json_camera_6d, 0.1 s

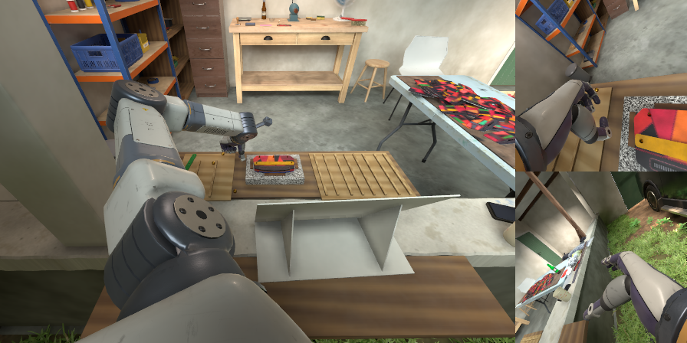R 540 355 104, 30 -38 88, 95 22 -23, 96, tips 15 -12 123, 21 106 124, 4 106 125, -13 107 122, -28 104 102. L -81 -61 916, 2 73 68, 55 56 -62, 17, tips 18 -24 106, 17 -69 107, 6 -43 74, -10 -40 66, -21 -39 60. Base. Head 62 41. Camera 618, 0 -75 -66
{"right": {"position": [0.540, 0.355, 0.104], "rotation": [0.104, -0.900, -0.422, 0.948, 0.218, -0.233], "gripper": 0.096, "thumb": [0.015, -0.012, 0.123], "index": [0.021, 0.106, 0.124], "middle": [0.004, 0.106, 0.125], "ring": [-0.013, 0.107, 0.122], "little": [-0.028, 0.104, 0.102]}, "left": {"position": [-0.081, -0.061, 0.916], "rotation": [0.835, -0.390, 0.390, 0.551, 0.562, -0.617], "gripper": 0.017, "thumb": [0.018, -0.024, 0.106], "index": [0.017, -0.069, 0.107], "middle": [0.006, -0.043, 0.074], "ring": [-0.010, -0.040, 0.066], "little": [-0.021, -0.039, 0.060]}, "base": [0.000, 0.000, 0.000], "head": [1.090, 0.722]}

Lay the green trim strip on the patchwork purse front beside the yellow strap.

{"right": {"position": [0.540, 0.355, 0.104], "rotation": [0.104, -0.901, -0.422, 0.948, 0.218, -0.233], "gripper": 0.096, "thumb": [0.015, -0.012, 0.123], "index": [0.021, 0.106, 0.124], "middle": [0.004, 0.106, 0.125], "ring": [-0.013, 0.107, 0.122], "little": [-0.028, 0.104, 0.102]}, "left": {"position": [-0.135, -0.063, 0.930], "rotation": [0.682, -0.501, 0.532, 0.731, 0.451, -0.512], "gripper": 0.017, "thumb": [0.017, -0.024, 0.106], "index": [0.017, -0.070, 0.107], "middle": [0.006, -0.043, 0.074], "ring": [-0.010, -0.040, 0.065], "little": [-0.021, -0.039, 0.059]}, "base": [0.000, 0.000, 0.000], "head": [1.090, 0.722]}
